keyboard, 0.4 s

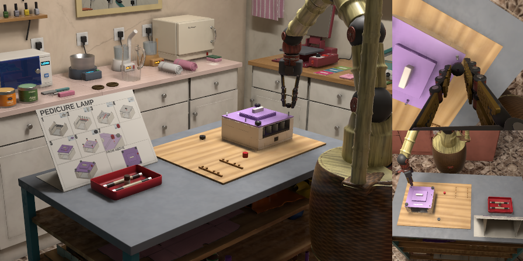R 387 666 2384, 0 100 1, 96 0 -30, 25. Base. Camera 844, 0 31 95, 100 0 0

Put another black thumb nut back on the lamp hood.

> d3 f8 w7 x6
